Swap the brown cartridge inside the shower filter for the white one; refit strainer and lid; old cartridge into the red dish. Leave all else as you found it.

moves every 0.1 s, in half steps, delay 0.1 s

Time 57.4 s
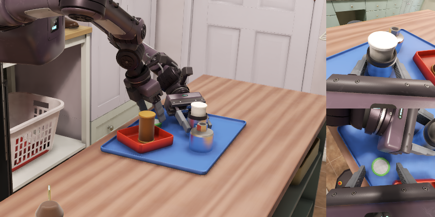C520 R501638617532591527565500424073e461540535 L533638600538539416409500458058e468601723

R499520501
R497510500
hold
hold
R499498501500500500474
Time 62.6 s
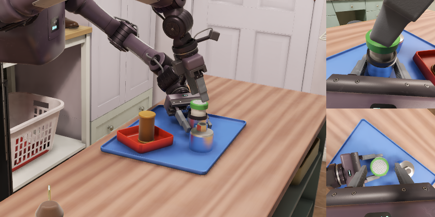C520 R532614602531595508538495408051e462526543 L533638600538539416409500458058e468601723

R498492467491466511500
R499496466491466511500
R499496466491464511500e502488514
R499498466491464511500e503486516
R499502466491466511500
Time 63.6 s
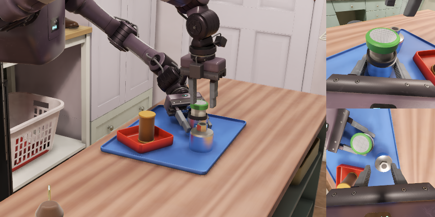C520 R533616584506600504587497452048e464524549 L533638600538539416409500458058e468601723

R497516484495476507500e517514519
R498512489497484505500e515520511
R496506493497490503500e512516511
hold
hold
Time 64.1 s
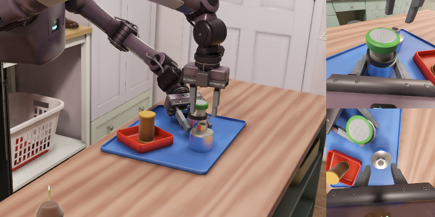C520 R533619580500600500595500468048e466526551 L533638600538539416409500458058e468601723

R497498500
hold
R497508500
R497522500
R499532501
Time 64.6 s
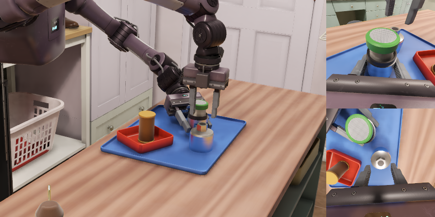C520 R533622580500600500595500467048e467528551 L533638600538539416409500458058e468601723

R499534501
R499530501
R497524500
R497514500
hold
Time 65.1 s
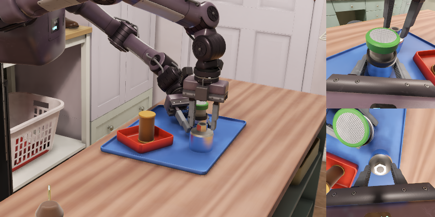C520 R533629580500600500594500467048e468532551 L533638600538539416409500458058e468601723

R496500501
R496498501500500500460
R497498500500500500460
R497498500500500500460
hold
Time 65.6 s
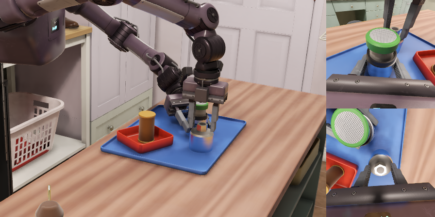C520 R533629580500600500594500467042e468532551 L533638600538539416409500458058e468601723

R497498503500500500460
R499498501500500500472
hold
hold
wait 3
R496482501500498500500
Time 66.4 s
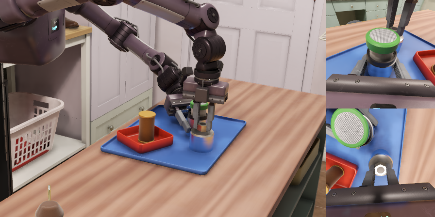C520 R533630580500600500594500467024e469532551 L533638600538539416409500458058e468601723

R496462501500492500500
R497442500500482500500
R497430500500474500500
R497426503500468500500
R497424503500466500500
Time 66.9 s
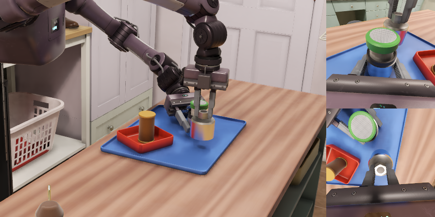C520 R533616580500600500598500482024e465523552 L533638600538539416409500458058e468601723

R497428508500466500500
R496436517500468500500
R496448525499468501500
R495460534500466500500
R496474547500466500500
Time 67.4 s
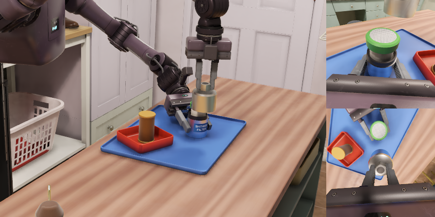C520 R533600585500600500599500514024e462514558 L533638600538539416409500458058e468601723

R494484556500468500500
R493494565500468500500
R493500565500468500500
R494512551500472500500
R495520531501476499500
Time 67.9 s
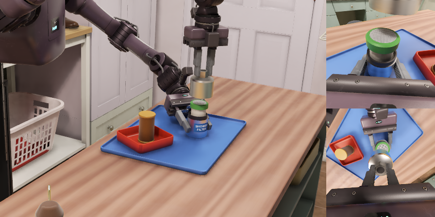C520 R532598601500600500590500544024e464513567 L533638600538539416409500458058e468601723

R495524512501482499500
R496522504500490500500
R496512498500496500500
R497502500
hold
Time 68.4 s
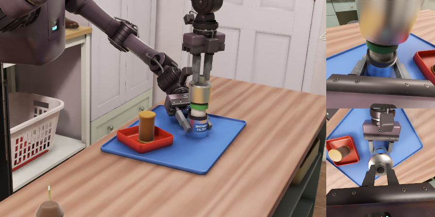C520 R532603603500600500584500554024e465514567 L533638600538539416409500458058e468601723

hold
R497508497
R497518497
R497528497
R497532500
